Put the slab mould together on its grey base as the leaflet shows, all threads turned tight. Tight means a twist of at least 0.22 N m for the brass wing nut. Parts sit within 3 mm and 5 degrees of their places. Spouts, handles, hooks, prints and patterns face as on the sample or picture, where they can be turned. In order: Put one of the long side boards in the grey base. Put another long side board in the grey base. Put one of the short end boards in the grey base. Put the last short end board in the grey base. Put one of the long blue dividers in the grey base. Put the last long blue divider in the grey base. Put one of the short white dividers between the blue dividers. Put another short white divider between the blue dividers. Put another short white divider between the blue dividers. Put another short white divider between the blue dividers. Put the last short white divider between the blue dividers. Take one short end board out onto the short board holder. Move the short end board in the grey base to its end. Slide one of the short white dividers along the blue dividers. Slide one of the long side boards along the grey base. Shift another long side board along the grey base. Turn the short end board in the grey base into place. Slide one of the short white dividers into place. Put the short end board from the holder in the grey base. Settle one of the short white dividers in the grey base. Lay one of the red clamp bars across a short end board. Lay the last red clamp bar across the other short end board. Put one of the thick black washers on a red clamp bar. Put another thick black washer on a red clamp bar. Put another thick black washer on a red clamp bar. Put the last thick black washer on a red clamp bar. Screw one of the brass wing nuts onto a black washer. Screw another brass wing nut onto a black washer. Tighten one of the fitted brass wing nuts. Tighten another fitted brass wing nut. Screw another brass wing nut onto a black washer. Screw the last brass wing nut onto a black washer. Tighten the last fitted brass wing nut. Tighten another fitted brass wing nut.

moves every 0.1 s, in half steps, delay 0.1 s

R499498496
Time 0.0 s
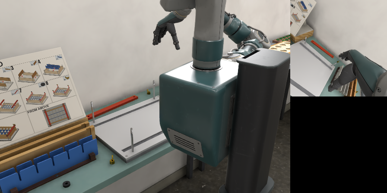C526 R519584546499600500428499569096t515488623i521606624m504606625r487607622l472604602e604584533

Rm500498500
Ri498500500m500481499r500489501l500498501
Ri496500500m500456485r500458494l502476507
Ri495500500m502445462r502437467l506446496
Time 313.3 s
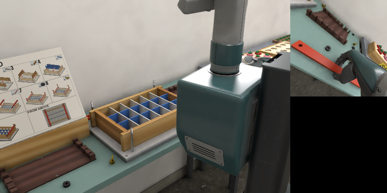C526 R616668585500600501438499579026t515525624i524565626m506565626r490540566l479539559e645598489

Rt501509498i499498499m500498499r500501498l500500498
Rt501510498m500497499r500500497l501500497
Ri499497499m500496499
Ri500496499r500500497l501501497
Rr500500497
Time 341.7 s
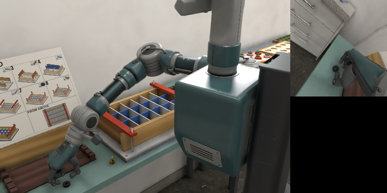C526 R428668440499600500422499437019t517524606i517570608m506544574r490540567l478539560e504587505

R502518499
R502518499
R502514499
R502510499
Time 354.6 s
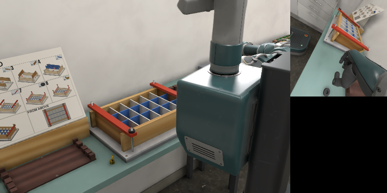C526 R582654575500600500409500459019t517523606i517571608m506544574r490540566l478539559e628588513

R546546540
R531540526e446506536
R517530514
R508518504
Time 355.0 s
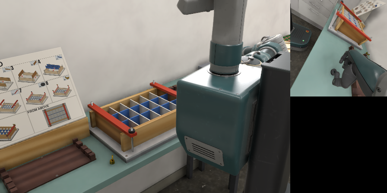C526 R592665585500600500408500460019t517523606i517571608m506544574r490540566l478539559e617587522

R503508497
hold
hold
hold
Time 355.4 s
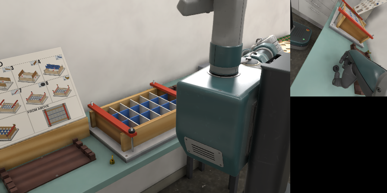C526 R593668586500600501408500460019t517523606i517571608m506544574r490540566l478539559e615588524

hold
hold
R498496494
R498494492
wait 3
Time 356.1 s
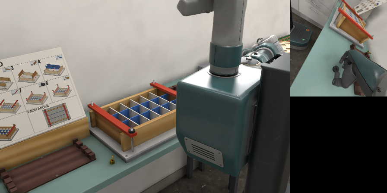C526 R593667585500600501408500460019t517523606i517571608m506544574r490540566l478539559e615588523

R499502496501500502500
R497506497
R497512497
R497516497
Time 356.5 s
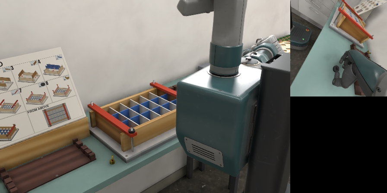C526 R592668586499600501408499460019t517523606i517571608m506544574r490540566l478539559e614588524

R498518494500498500500
R500514494
R498508494e490516503
R499502496
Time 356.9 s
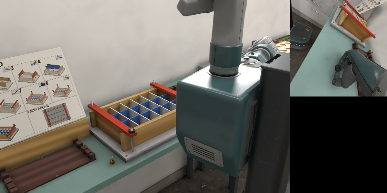C526 R592672586499600501409499459019t517523606i517571608m506544574r490540566l478539559e612589526

hold
hold
Rt500503500i500498501
Rt500505500i500496501
hold
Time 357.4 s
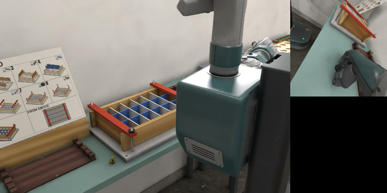C526 R592673586499600501409499459019t517524606i517570607m506544574r490540566l478539559e612591525

R501502496i501495500
Ri501495500
Rt500501500
Rt500499501i499501501
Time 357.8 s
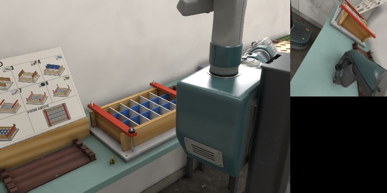C526 R592673586499600501409499460011t517528606i518565607m506544574r490540566l478539559e611591526

Rt500499500i500499500m500500499r500501499
Rt500501499i500498499m500500497r500500497l501500497
hold
Rt500503500i500497500m500500497r500500497
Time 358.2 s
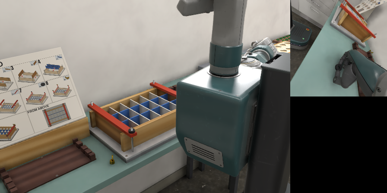C526 R592673586499600501409499460011t517528605i518564606m506544572r490540564l479539558e611591526

Rm500500497r500500497l500500498
Ri500497500m500500497r500500497l500500498e499510496
Rt501503499i501496499m500500497r500500497l500501498
Rm500500497l501501498
